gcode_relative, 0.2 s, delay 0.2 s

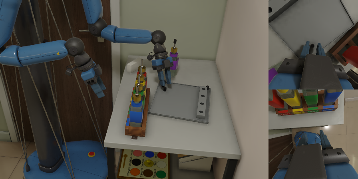R 311 -131 129, 40 14 -91, 32 -95 0, 45. L 529 156 57, 32 -29 -90, -68 -74 0, 28. Base. Camera 771 -1067 807, -27 80 -54, 94 33 2

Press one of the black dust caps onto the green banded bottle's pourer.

T2 G91 G1 X-0.1 Y0.1 Z-5.8
